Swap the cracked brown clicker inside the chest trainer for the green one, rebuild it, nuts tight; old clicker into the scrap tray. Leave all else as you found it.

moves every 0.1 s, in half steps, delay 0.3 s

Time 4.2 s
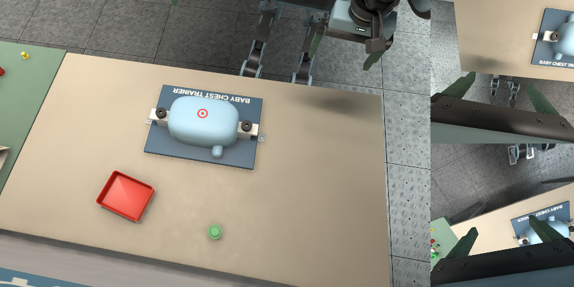C568 R457630400500600501596500471110e441582476 L564634354499600500404499529110e638596368

hold
B503499501
B512496503
B523491507
B534487510
B544484512
B551482514
B556480516
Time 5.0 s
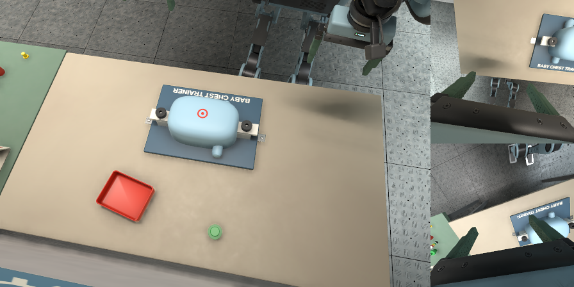C568 R453630391500600500596500472110e435582465 L560634347499600500404499527110e634596361

B559478517
B559478517
B558479517
B554481516
B547483514
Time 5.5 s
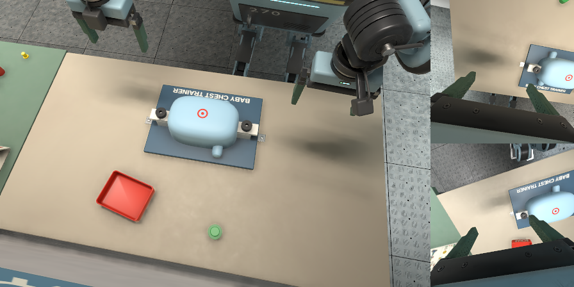C568 R438630357500600501598500478110e417582431 L549634319499600500402499521110e622596339

B539486511
B529489509
B519493506
B508497502
hold
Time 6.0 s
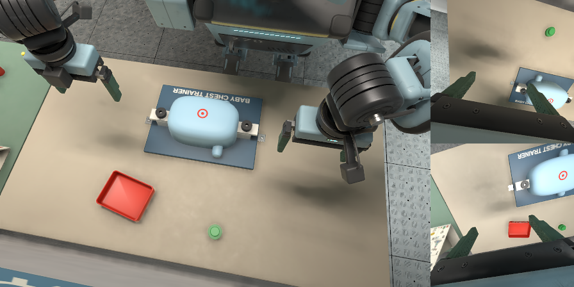C568 R429631330500600501599500483110e405582405 L541634298499600500401499517110e614596323

hold
hold
hold
hold
hold
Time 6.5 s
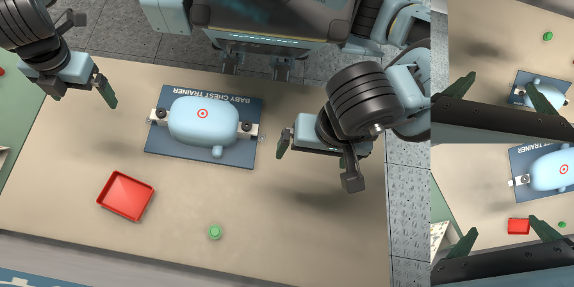C568 R429630327500600501599500484110e403582400 L541634296499600500401499516110e612596319

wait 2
R498500500
R494500505
R489500509498502500500
R485498511498504498500e494504519
R481498514498504498500e496504520
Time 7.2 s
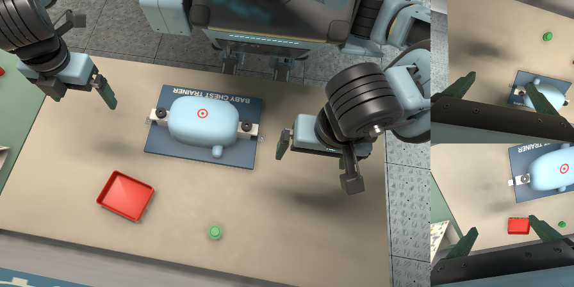C568 R428630327500600501599500484110e402582400 L541634295499600500401499516110e612596319

R479500516498504498500e492506525
R476500520498504498500e488510529
R472502525498504496500e487514531
R470506527498506496500e487518533
R470506527498506496500e487522535
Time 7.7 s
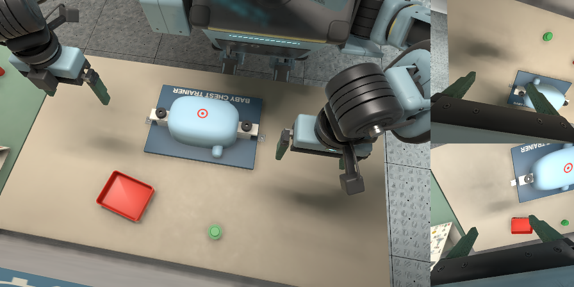C568 R423630331502600499598498480110e400584406 L541634295499600500401499516110e612596319

R472508529497504494500e485526537
R475512530497504492500e483530540
R477516532497502492500e483532538
R479520530497500492500e481538536
R482524528497500490500e481544534
